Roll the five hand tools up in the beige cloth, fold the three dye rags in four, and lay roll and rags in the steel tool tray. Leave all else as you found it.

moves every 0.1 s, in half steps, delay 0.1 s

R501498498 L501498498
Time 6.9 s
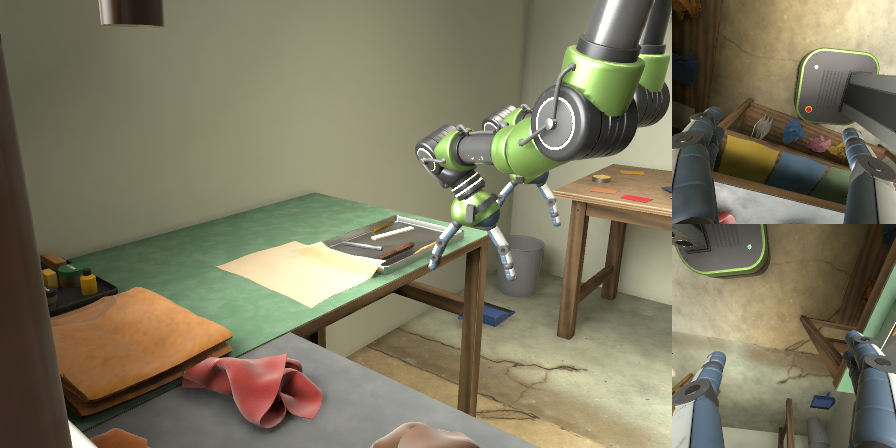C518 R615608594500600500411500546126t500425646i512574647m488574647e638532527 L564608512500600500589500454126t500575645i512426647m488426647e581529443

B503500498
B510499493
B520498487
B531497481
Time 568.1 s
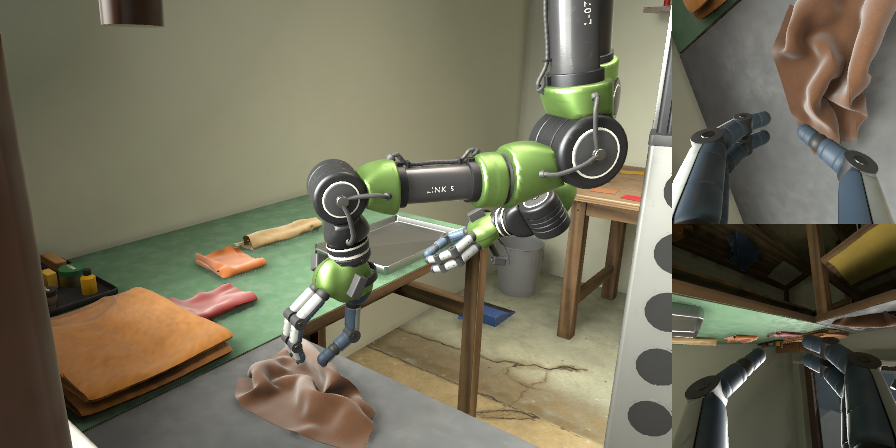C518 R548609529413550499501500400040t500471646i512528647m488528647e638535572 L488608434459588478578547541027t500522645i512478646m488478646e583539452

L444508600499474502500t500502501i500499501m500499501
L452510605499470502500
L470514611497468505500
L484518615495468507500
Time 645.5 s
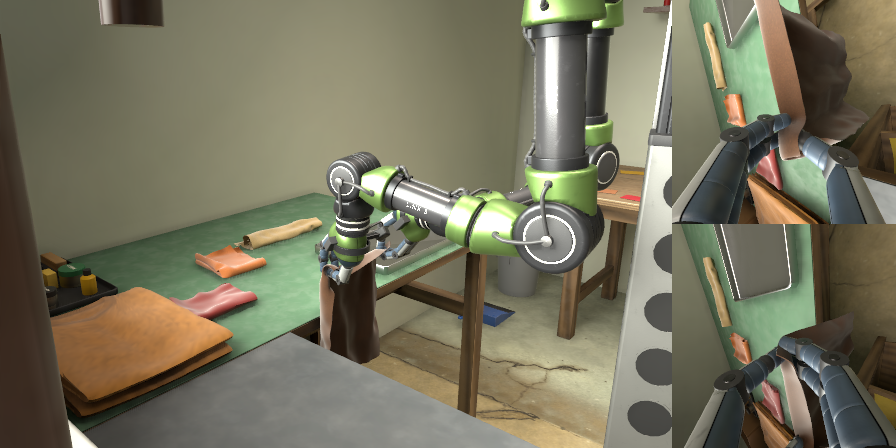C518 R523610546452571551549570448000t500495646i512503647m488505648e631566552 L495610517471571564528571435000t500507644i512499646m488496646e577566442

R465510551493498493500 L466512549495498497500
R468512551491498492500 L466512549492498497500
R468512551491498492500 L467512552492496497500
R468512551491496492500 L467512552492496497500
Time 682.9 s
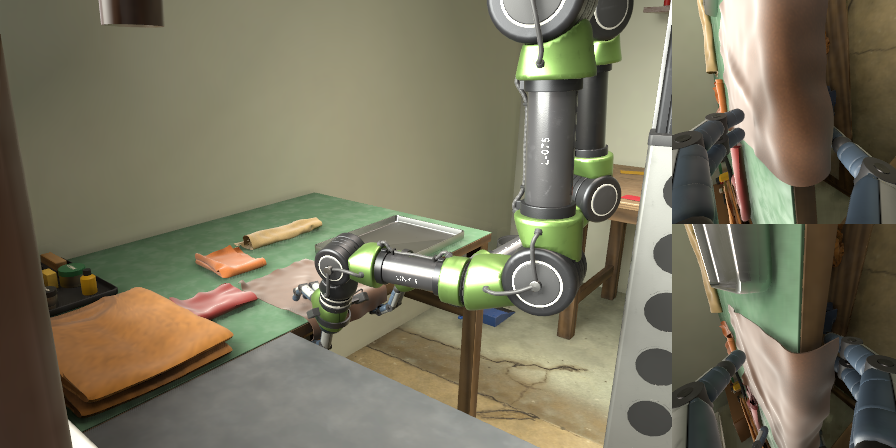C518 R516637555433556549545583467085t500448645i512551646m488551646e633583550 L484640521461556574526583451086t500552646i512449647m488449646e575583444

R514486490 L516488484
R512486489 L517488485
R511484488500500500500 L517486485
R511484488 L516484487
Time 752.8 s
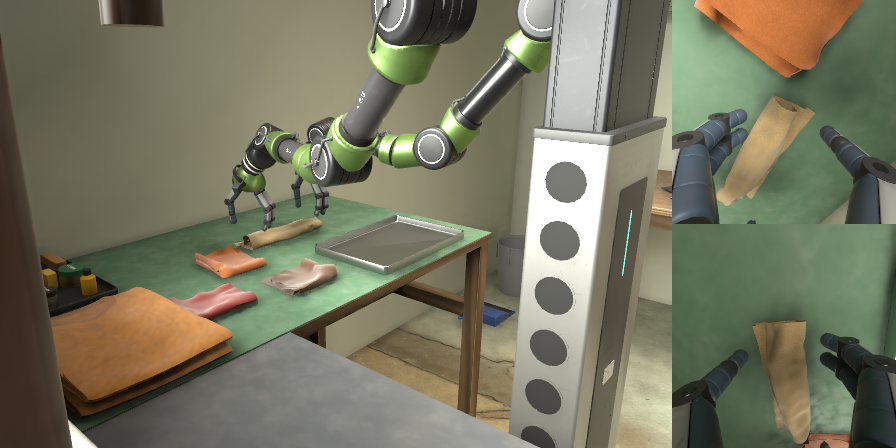C518 R478618659498600503567503426079t500451646i512547647m488547647e561563593 L441617620496600506408494538079t500549645i512452647m488452647e501558534

R499506504 L496510509496534499500
R501504503498500499500 L498506506496524499500
hold
hold
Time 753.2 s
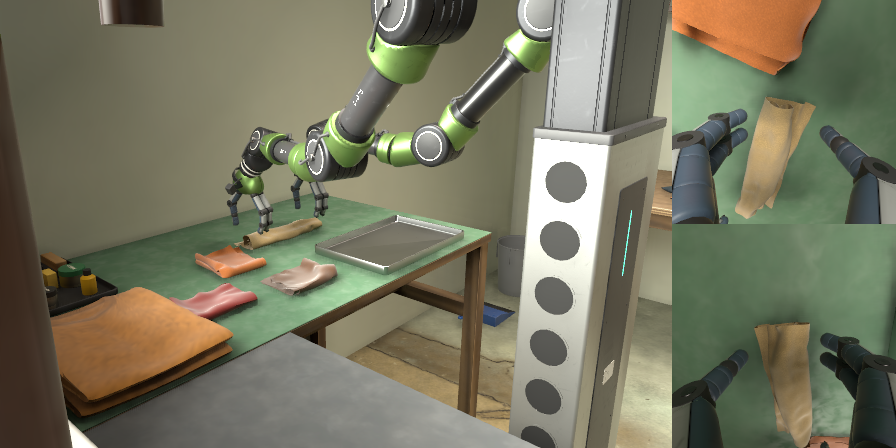C518 R478619660499600502568502427079t500451646i512547647m488547647e560561594 L440620622497600502418496557079t500549645i512452647m488452647e499556536

R501498498 L501500498500502500500
hold
hold
hold
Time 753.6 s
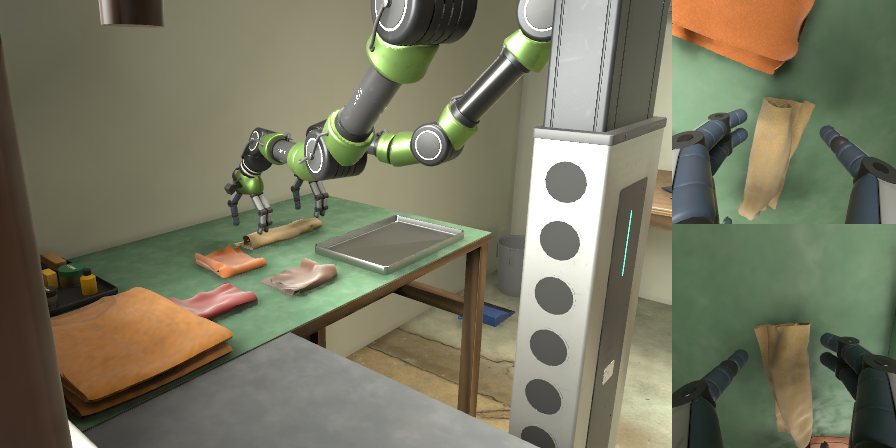C518 R478620660499600501568502426079t500451646i512547647m488547647e560561594 L440620622497600502419497559079t500549645i512452647m488452647e499556536

hold
L502498497
hold
R501498498
L501496496
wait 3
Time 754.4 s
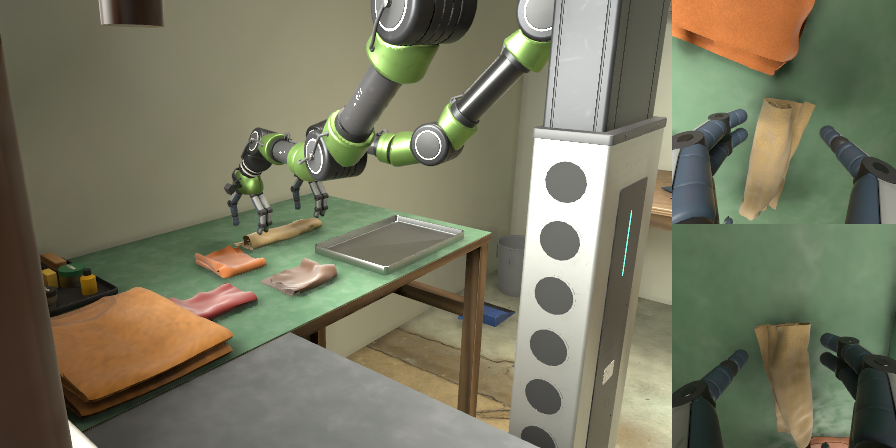C518 R478620660499600501568502426079t500451646i512547647m488547647e560561594 L440620622497600502419497559079t500549645i512452647m488452647e499556536

R501502498 L501502498
R501506498 L503508499
R502514497500498500500 L503516499498502499500
R501522496 L503524499
R501530496498498499500 L501528498499504497500
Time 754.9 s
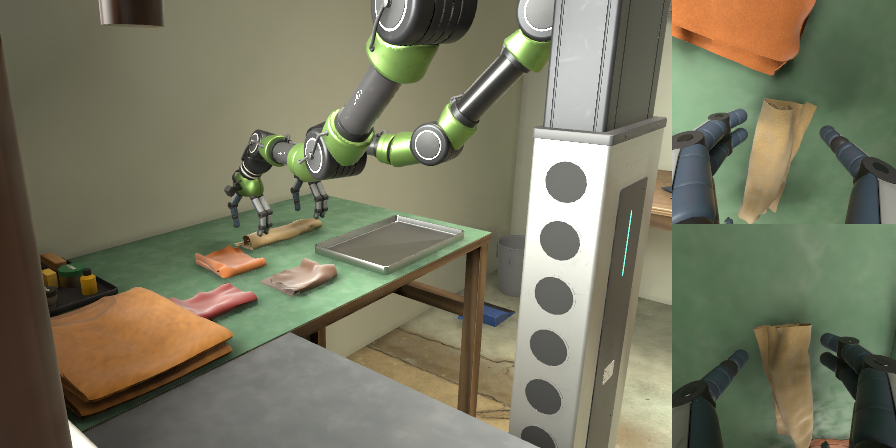C518 R478621660499600501568502427079t500451646i512547647m488547647e560561594 L440621622498600501420497559079t500549645i512452647m488452647e499556536

R501534496498498499500 L501532498499504497500
R499532497 L501532498499504497500
R501532496 L503530499498504499500
R501524496500498500500 L503524499498502499500
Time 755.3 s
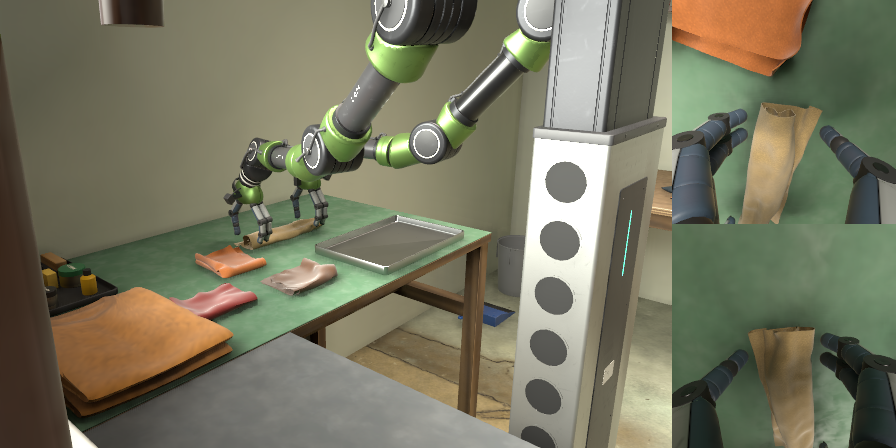C518 R477627660500600500569500427079t500451646i512548647m488547647e559560595 L440627622499600501421499561079t500549645i512452647m488452647e498554537

R502518497 L504518498498502499500
hold
hold
hold
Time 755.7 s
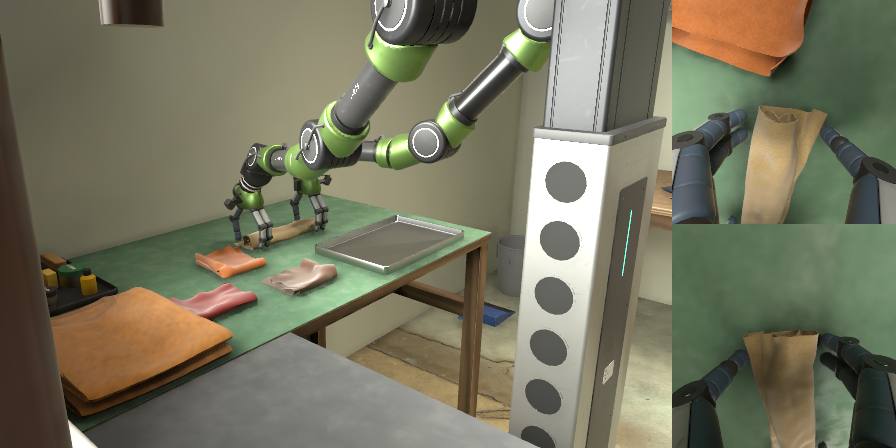C518 R478630659500600500569500428079t500451646i512548647m488547647e559560595 L440630623500600500421500562079t500549645i512452647m488452647e497552539

hold
R501500498 L501498498
R501502498 L501502498
R501504498 L501504498
R501504498 L501506496
hold
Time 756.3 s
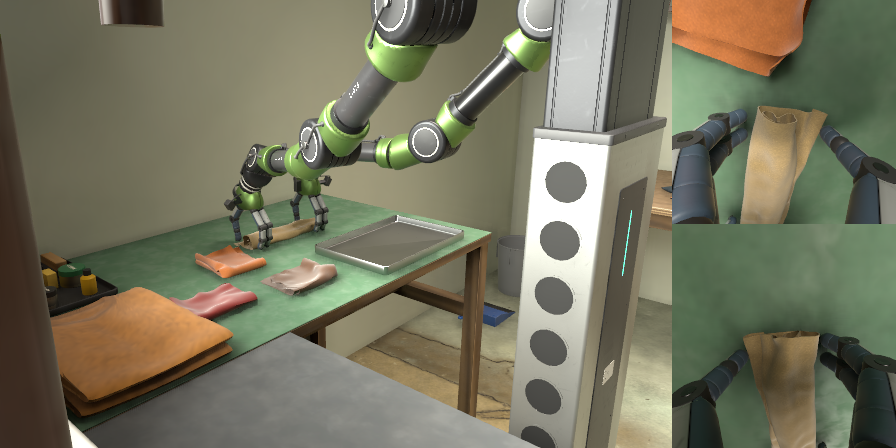C518 R477631660500600500569500428079t500451646i512548647m488547647e558560595 L440631623500600500422500562079t500549645i512452647m488452647e496551540

hold
R502500497
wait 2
R501498498
Rt500503500i500496500m500496500 Lt500496500i500504500m500504500
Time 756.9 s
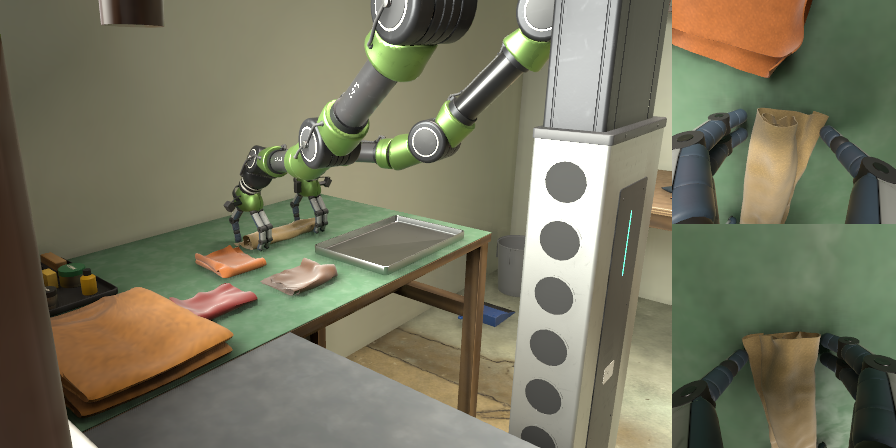C518 R477631659500600500569500428079t500451646i512547647m488547647e558559595 L440631623500600500422500562079t500549645i512452647m488452647e496551540

Rt500504500i500495500m500495500 Lt500495500i500505500m500505500
Rm500495500 Lt500495500i500505500
Rt500504500i500495500m500495500 Lt500495500i500505500m500505500
Rt500504500i500495500m500495500 Lt500495500i500505500m500505500
Rt500504500i500495500m500495500 Lt500495500i500505500m500505500
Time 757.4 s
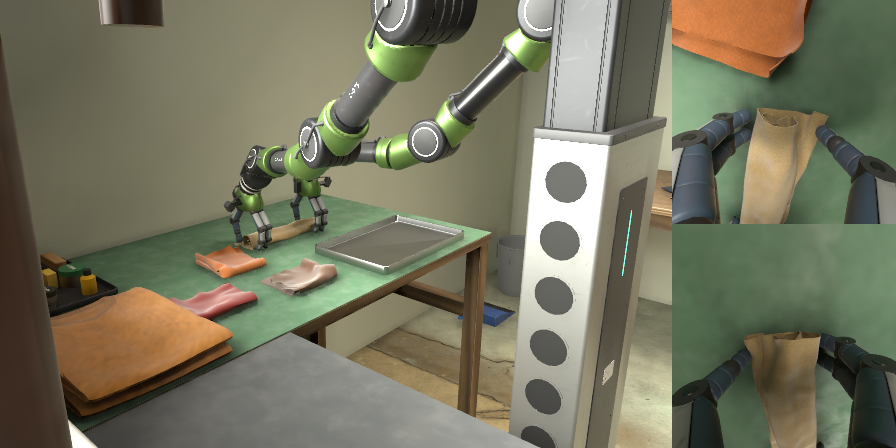C518 R477631660500600500569500428070t500455646i512543647m488542646e558559595 L440631623500600500422500562069t500543645i512457647m488457647e496551540

Rt500504500i500495500m500495500 Lt500495500i500505500m500505500
Rt500505500i500495500m500495500 Lt500495500i500505500m500505500
Rt500505500i500495500m500495500 Lt500495500i500505500m500505500
Rt500505500i500495500m500495500 Lt500495500i500505500m500505500
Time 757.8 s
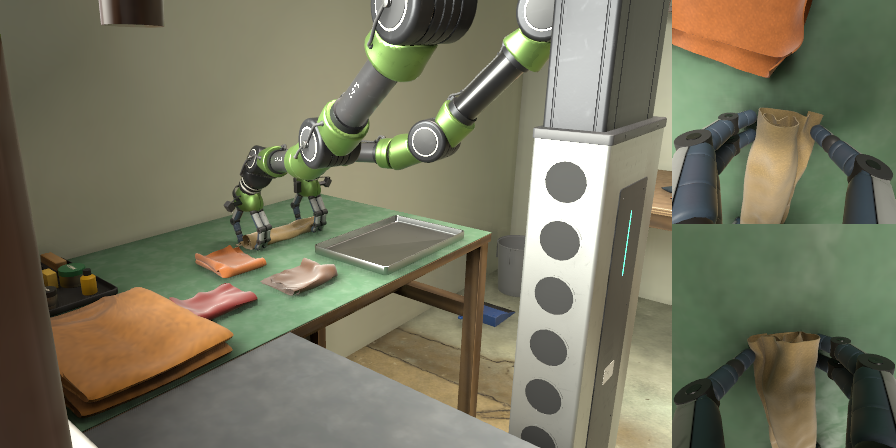C518 R477631660500600500569500428060t500460646i512538647m488537647e558559595 L440631623500600500422500562057t500537645i512463647m488463647e496551540

Rt500505500i500495500m500495500 Lt500495500i500505500m500505500
Rt500505500i500495500m500495500 Lt500495500i500505500m500505500
Rt500506500i500495500m500495500 Lt500495500i500505500m500505500
Rt500506500i500495500m500495500 Lt500495500i500505500m500505500
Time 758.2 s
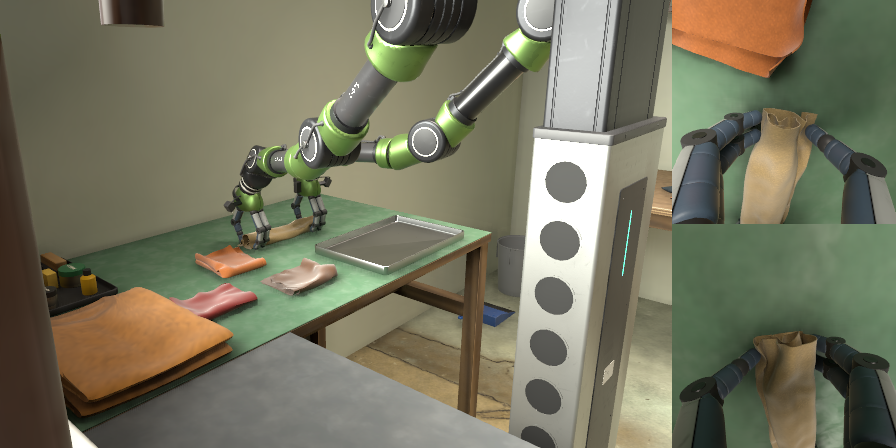C518 R477631660500600500569500428049t500466646i512533647m488531647e558559595 L440631623500600500422500562046t500532646i512469647m488468647e496551540

Rt500506500i500495500m500495500 Lt500495500i500505500m500506500
Rt500506500i500495500m500495500 Lt500495500i500505500m500506500
Rt500506500i500495500m500495500 Lt500495500i500505500m500506500
Rt500506500i500495500m500495500 Lt500495500i500505500m500506500
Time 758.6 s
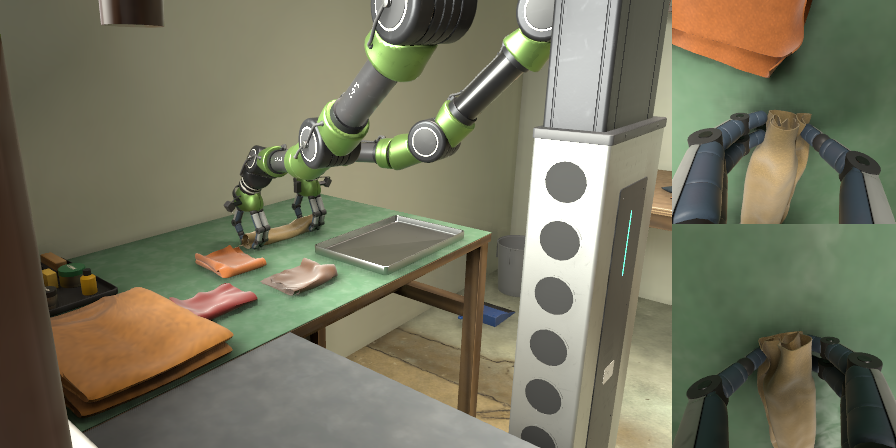C518 R477631660500600500569500428037t500473646i512527647m488525647e558559595 L440631623500600500422500562034t500526646i512474647m488474647e496551540

Rt500506500i500495500m500495500 Lt500495500i500505500m500506500
Rt500506500i500495500m500495500 Lt500495500i500505500m500506500
Rt500507500i500495500m500495500 Lt500495500i500505500m500506500
Rt500507500i500495500m500494500 Lt500495500i500505500m500506500
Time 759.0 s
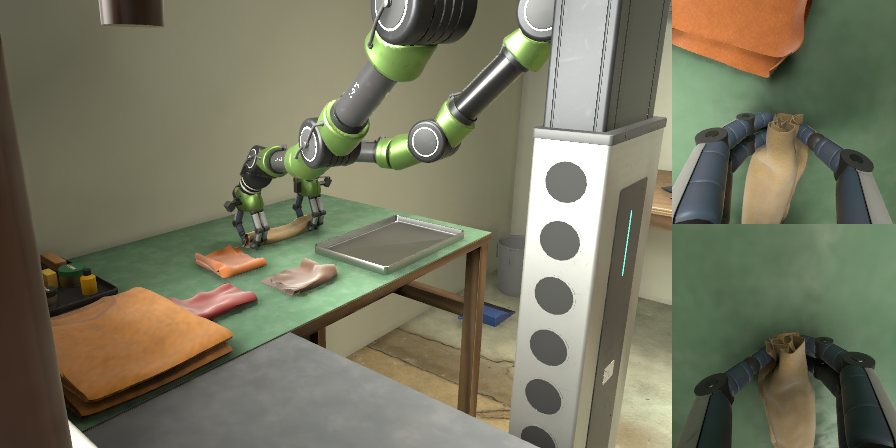C518 R477631660500600500569501428025t500479646i512522647m488520647e558559595 L440631623500600500422500562022t500520646i512480647m488480647e496551540

Rt500507500i500495500m500494500 Lt500495500i500505500m500506500
Rt500507500i500495500m500494500 Lt500495500i500505500m500506500
Rt500507500i500495500m500494500 Lt500495500i500505500m500507499
Rt500507499i500494500m500494499 Lt500495500i500506500m500507499
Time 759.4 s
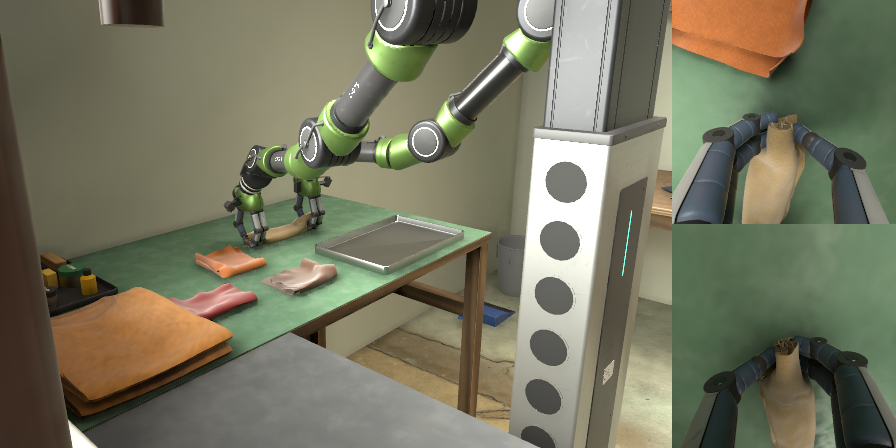C518 R477631660500600500569501428011t500487646i512516647m488515647e558559595 L440631623500600500422500562011t500514646i512486647m488486647e496551540

Rt500507499i500494500m500493499 Lt500495500i500506500m500507500
Rt500507499i500494499m500493499 Lt500494500i500506500m500506500
Rt500505499i500493499m500493499 Lt500494499i500506499m500507499
Rt500502499i500493499m500497499 Lt500497499i500507499m500508499
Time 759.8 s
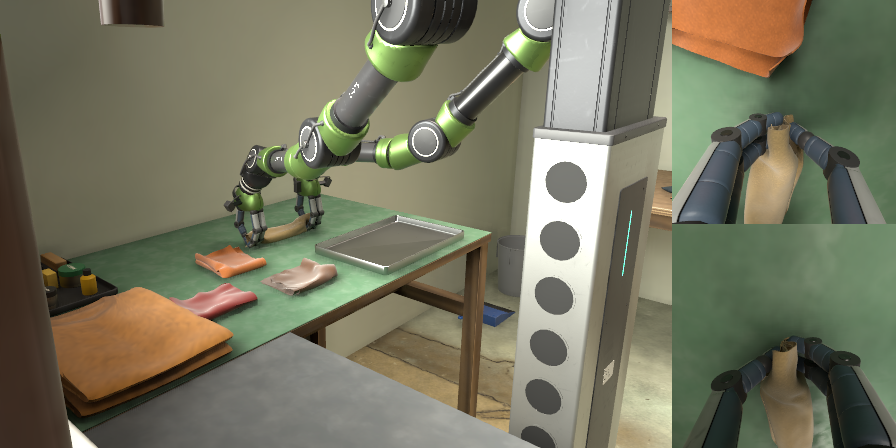C518 R477631660500600500569500428003t500492647i512512648m488511648e558559595 L440631623500600500422500562002t500510646i512491647m488491648e496551540

Ri500495499 Lt500498499i500507499m500504499
R501500498t500509496i500494497m500492497 Li500508499
Rt500514494i500491496m500489496 L501500498t500491496i500505497m500508496
Rt500517492i500488494m500486494 Lt500486494i500508495m500512495
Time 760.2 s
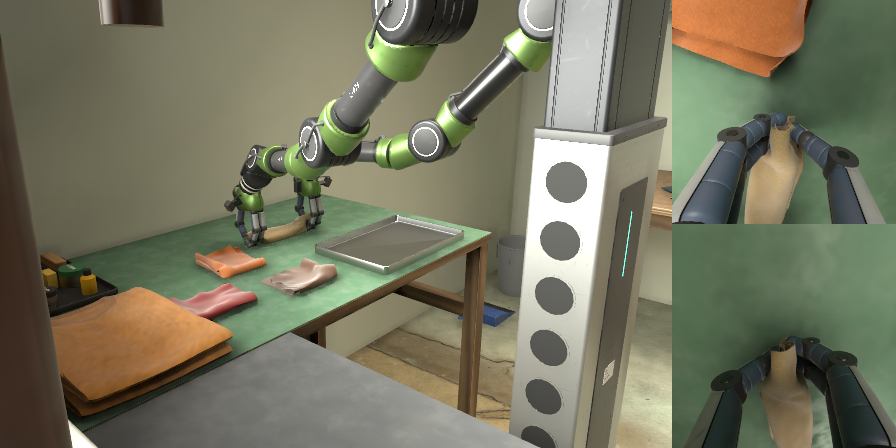C518 R477631659500600500569500428002t500491647i512511648m488511648e558559595 L440631623500600500422500562001t500511647i512495648m488492648e496551540

Lt500482492i500511494m500515494
hold
Ri500488495
hold
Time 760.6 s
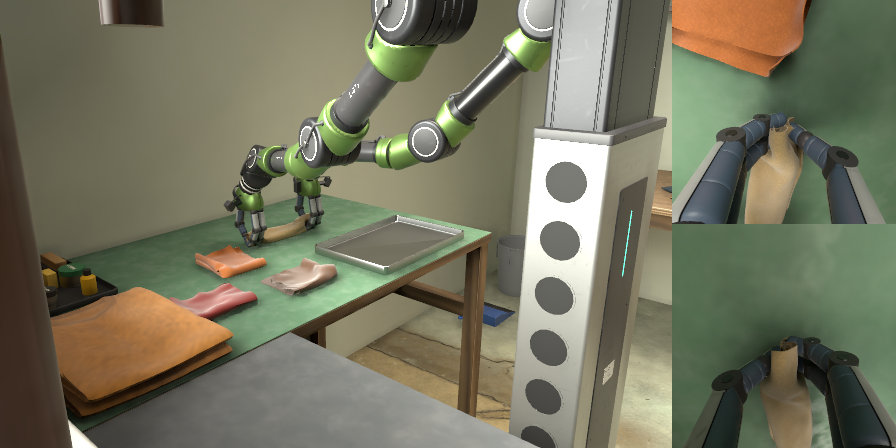C518 R477631659500600500569500428001t500492646i512511647m488511648e558559595 L440631623500600500422500562000t500509646i512495647m488493648e496551540

Lm500514493
hold
hold
hold
hold
R501498498
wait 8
L502498497
hold
hold
hold
hold
hold
hold
L501496496
R501496498
hold
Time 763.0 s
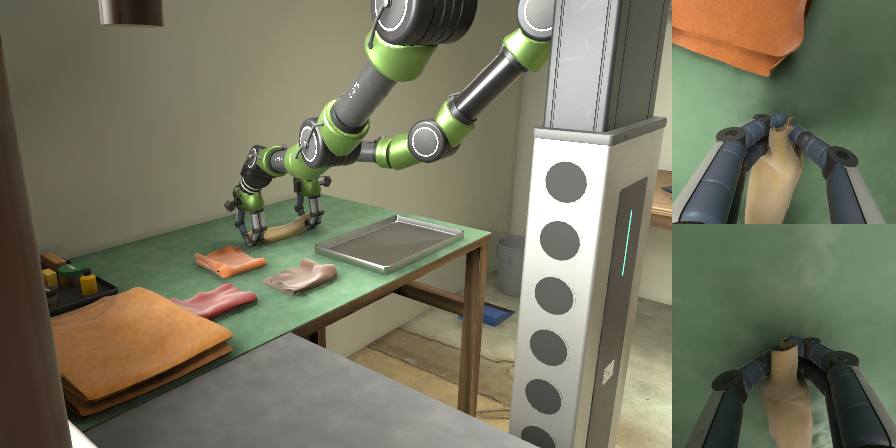C518 R477631659500600500569500428001t500492646i512511647m488511648e558559595 L440631623500600500422500562000t500509646i512495647m488493648e496551540

hold
hold
hold
hold
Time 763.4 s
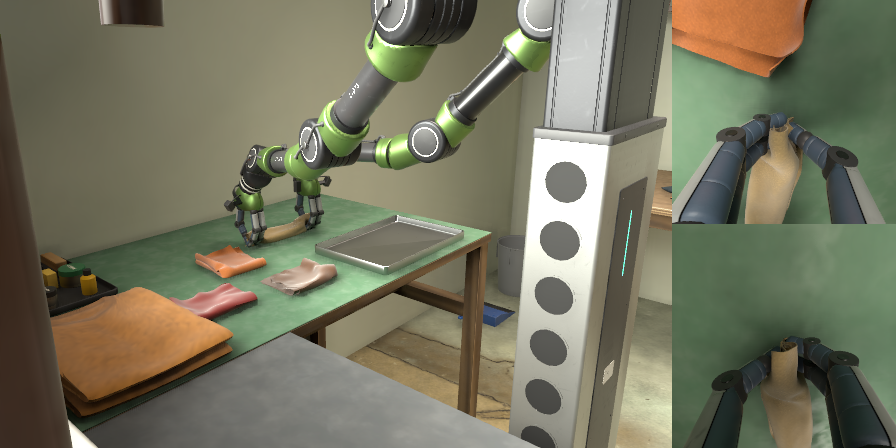C518 R477631659500600500569500428001t500492646i512511647m488511648e558559595 L440631623500600500422500562000t500509646i512495647m488493648e496551539

hold
hold
hold
hold
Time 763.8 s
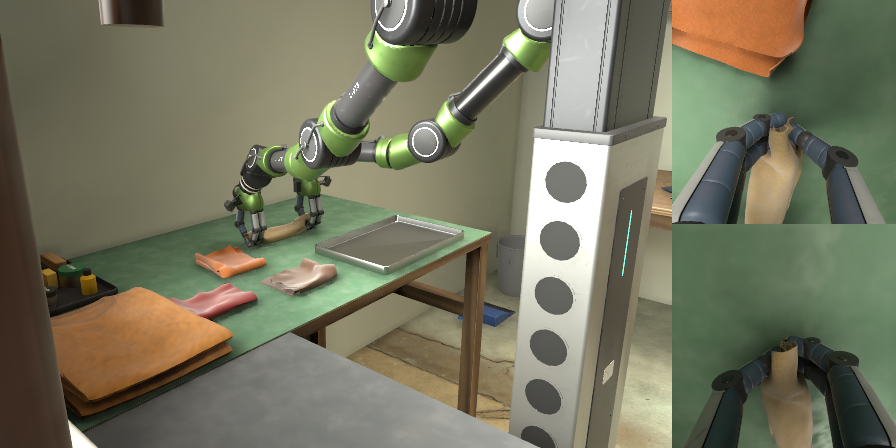C518 R477631659500600500569500428001t500492646i512511647m488511648e558559595 L440631623500600500422500562000t500509646i512495647m488493648e496551539

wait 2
R504496498t500519490i500486494m500484493 L502496497t500481490i500514493m500517492
R502494497t500520490i500485494m500483493 L502492497t500480490
R502490497 L504488498m500518492
R502484497 L505484496
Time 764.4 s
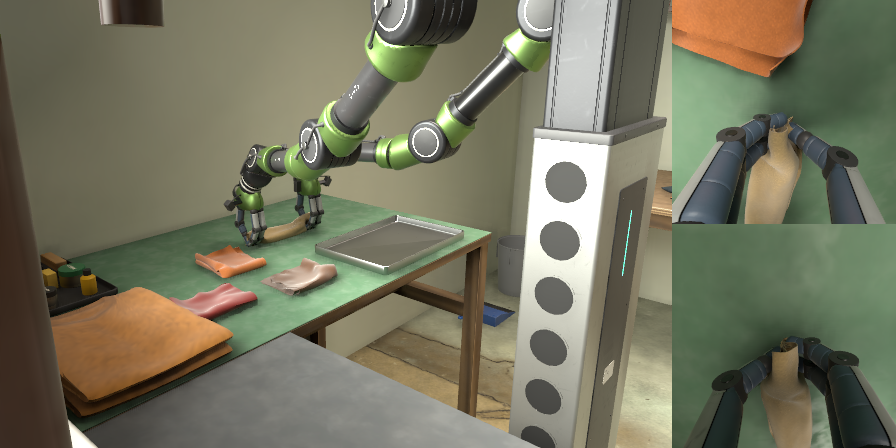C518 R477631659500600500569500428001t500493646i512511647m488511648e558560595 L440631623500600500422500562000t500509646i512495647m488493648e497551539

R503482495i500485493 L505482496
R505480496 L505480496
R503480495 L505480496
R503480495 L505480496
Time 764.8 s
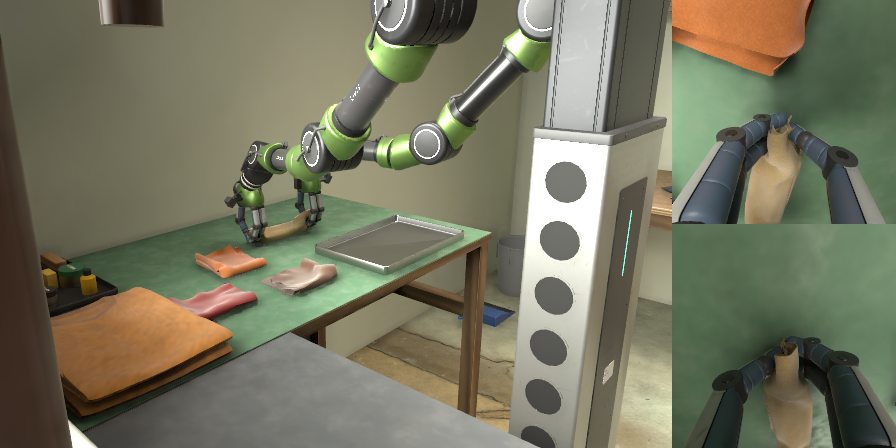C518 R478628659500600500569500428001t500493646i512511647m488511648e559560595 L441628622500600500422500562000t500509646i512495647m488493648e497553538

R503480495 L505480496
R503480495 L505480496
R502480497 L505480496
R503480495m500483492 L504480498
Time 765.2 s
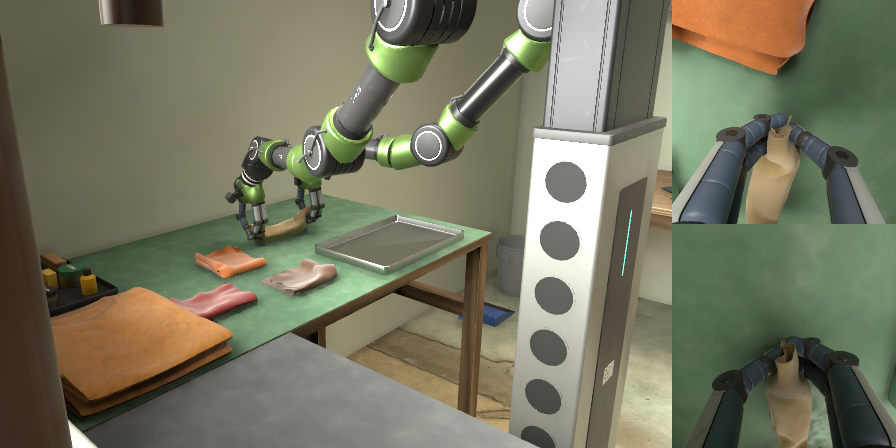C518 R478625659500600500569500428001t500493646i512511647m488511648e560561594 L441625622500600500422500562000t500509646i512495647m488493648e498554537

R503484495 L504484498
R502488497 L502488497
L502492497
hold
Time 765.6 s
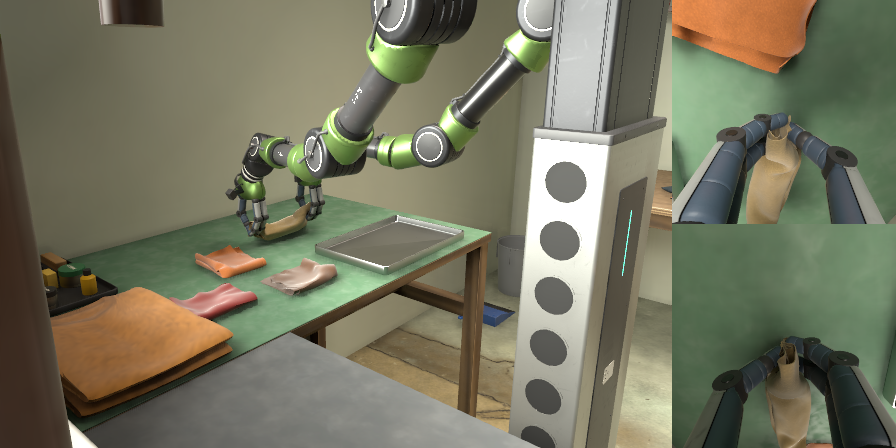C518 R478623658500600500569500428000t500493646i512511647m488511648e560562593 L442623622500600500422500562000t500508646i512495646m488493648e499555537

hold
hold
hold
R504496498
R504494498
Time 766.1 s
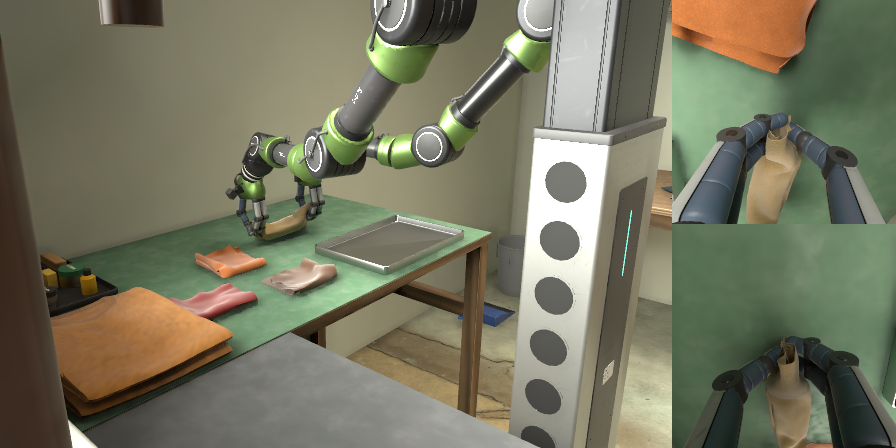C518 R478623658500600500569500428000t500493646i512511647m488511648e560562593 L442623622500600500422500562000t500508646i512495646m488493648e499555537

hold
hold
hold
hold
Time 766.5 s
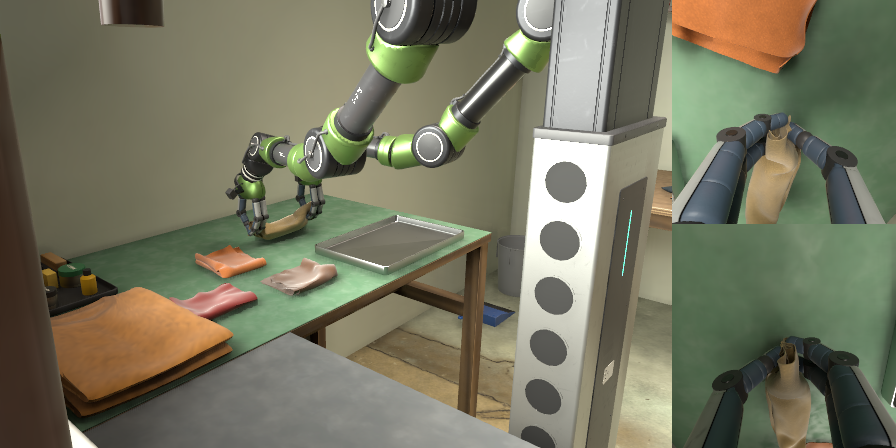C518 R478623658500600500569500428000t500493646i512511647m488511648e561562593 L442623622500600500422500562000t500508646i512496646m488493648e499555537

hold
hold
hold
hold
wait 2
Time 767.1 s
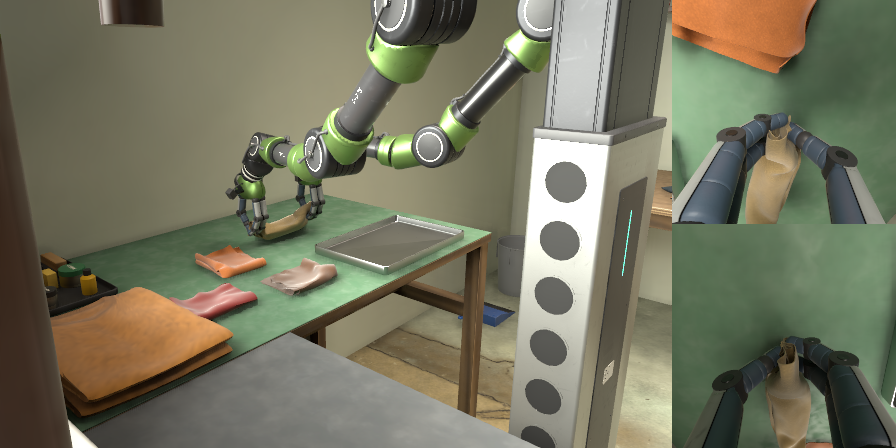C518 R478623658500600500569500428000t500493646i512511647m488511648e561562593 L442623622500600500422500562000t500508646i512496646m488493648e499555537

hold
hold
hold
hold
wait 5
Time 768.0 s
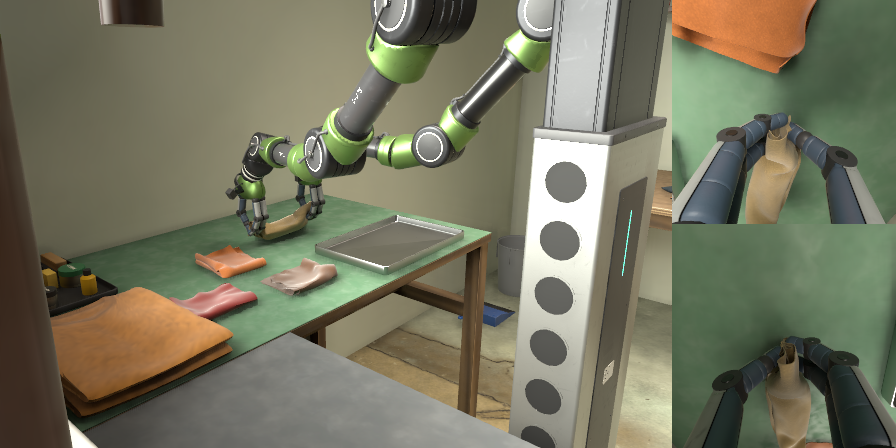C518 R478623658500600500569500428000t500493646i512511647m488511648e561562593 L442623622500600500422500562000t500508646i512496646m488493648e499555537

hold
hold
hold
hold
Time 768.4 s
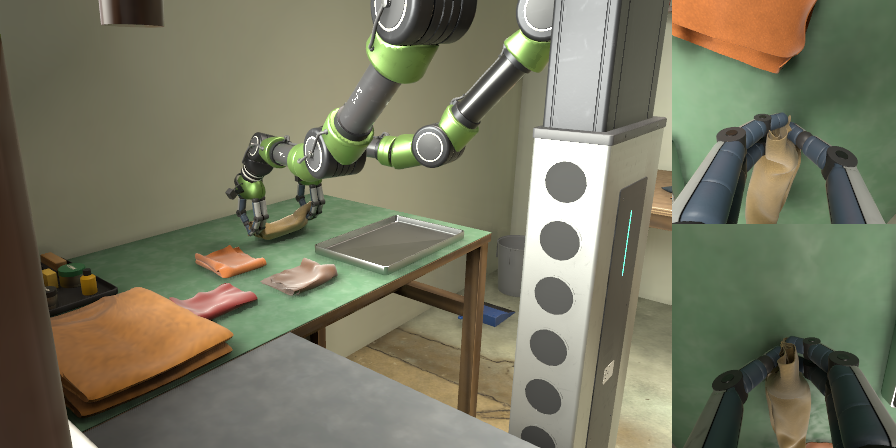C518 R478623658500600500569500428001t500493646i512511647m488511648e561562593 L442623622500600500422500562000t500508646i512496646m488493648e499555537

hold
hold
hold
hold
hold
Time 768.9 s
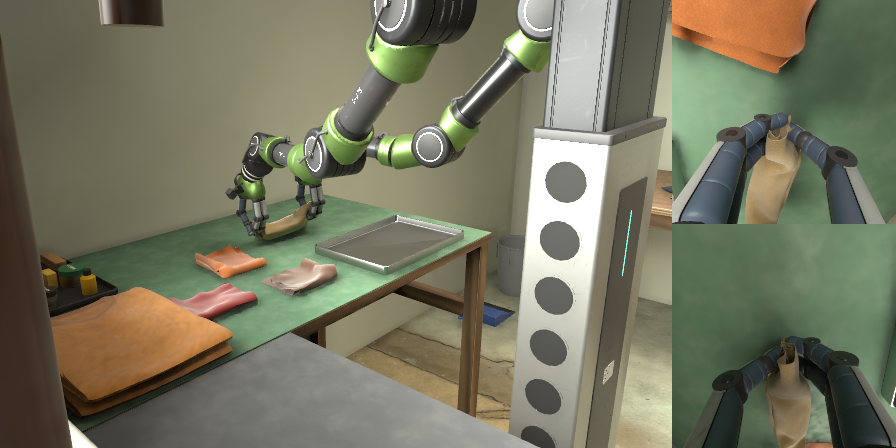C518 R478623658500600500569500428001t500493646i512511647m488511648e561562593 L442623622500600500422500562000t500508646i512496646m488493648e499555537

hold
hold
hold
hold
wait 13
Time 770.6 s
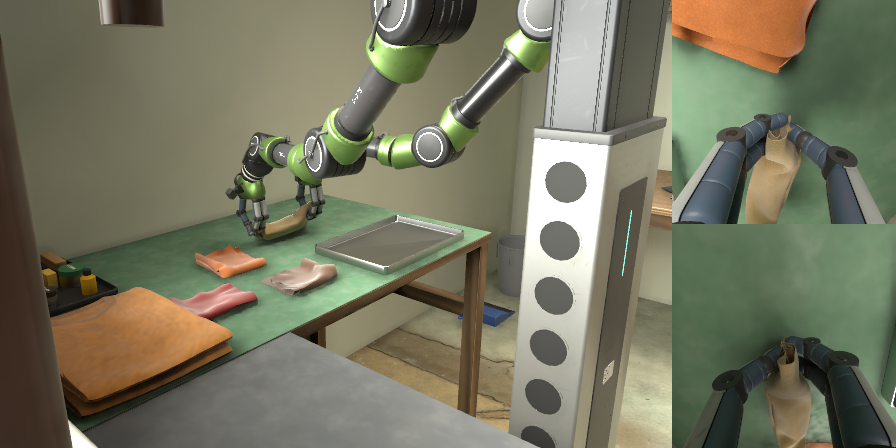C518 R478623658500600500569500428001t500493646i512511647m488511648e561562593 L442623622500600500422500562000t500508646i512496646m488493648e499555537

hold
hold
hold
hold
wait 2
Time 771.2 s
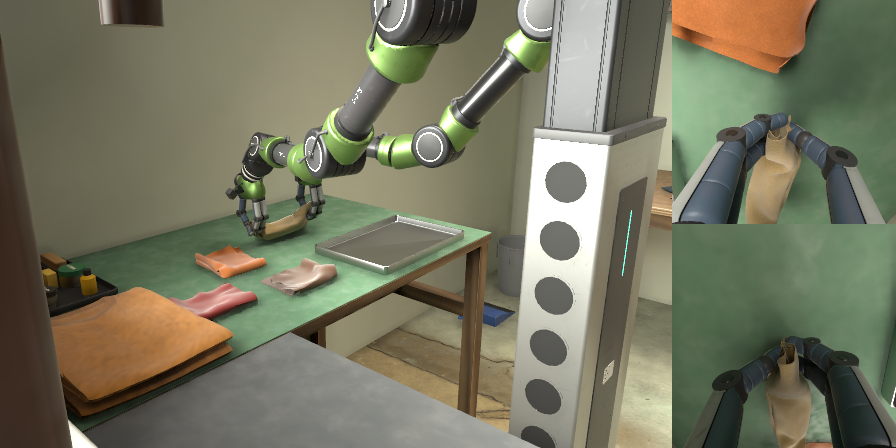C518 R478623658500600500569500428001t500493646i512511647m488511648e561562593 L442623622500600500422500562000t500508646i512496646m488493648e499555537

hold
hold
hold
hold
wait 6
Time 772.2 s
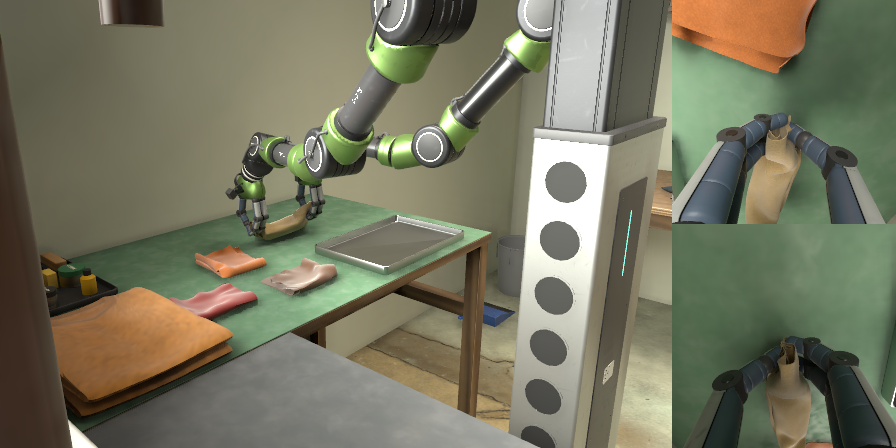C518 R478623658500600500569500428001t500493646i512511647m488511648e561562593 L442623622500600500422500562000t500508646i512496646m488493648e499555537

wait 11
R504494498 L505494496
R509490497500502500500 L511490495
R518484495 L519484494
R525478495500504500500 L526478494
R531474494500504500500 L532472493501502498500
